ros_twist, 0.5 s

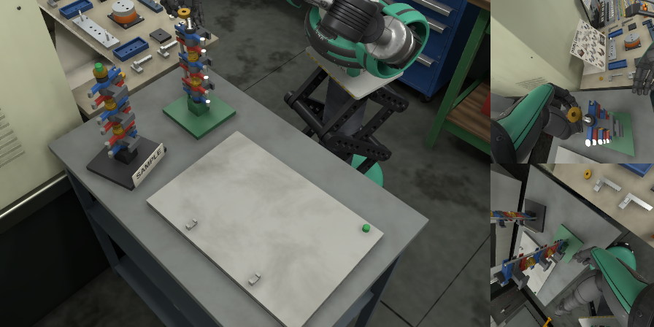R 404 -236 247, -2 99 -17, 40 -15 -90, 96, tips 15 -12 123, 21 106 124, 4 106 125, -13 107 122, -28 104 102. L 514 -91 372, 0 0 -100, -75 66 0, 26, tips 16 -25 125, 24 -66 125, 7 -67 125, -10 -43 56, -22 -41 51. Base. Camera 918 925 1079, -31 -55 -77, -86 50 -1

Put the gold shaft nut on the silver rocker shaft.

right_twist: {linear: {x: 0.000, y: 0.000, z: 0.000}, angular: {x: 0.00, y: 0.00, z: 0.00}}
right_gripper: {position: 0.096}
right_thumb: {thumb_x: 0.000, thumb_y: 0.000, thumb_z: 0.000}
right_index: {index_x: 0.000, index_y: 0.000, index_z: 0.000}
right_middle: {middle_x: 0.000, middle_y: 0.000, middle_z: 0.000}
right_ring: {ring_x: 0.000, ring_y: 0.000, ring_z: 0.000}
right_little: {little_x: 0.000, little_y: 0.000, little_z: 0.000}
left_twist: {linear: {x: -0.015, y: -0.002, z: -0.022}, angular: {x: 0.01, y: -0.01, z: 0.00}}
left_gripper: {position: 0.012}
left_thumb: {thumb_x: 0.000, thumb_y: 0.000, thumb_z: 0.000}
left_index: {index_x: 0.000, index_y: 0.000, index_z: 0.000}
left_middle: {middle_x: 0.000, middle_y: 0.000, middle_z: 0.000}
left_ring: {ring_x: 0.000, ring_y: 0.000, ring_z: 0.000}
left_little: {little_x: 0.000, little_y: 0.000, little_z: 0.000}
cmd_vel: {linear: {x: 0.000, y: 0.000}, angular: {z: 0.000}}
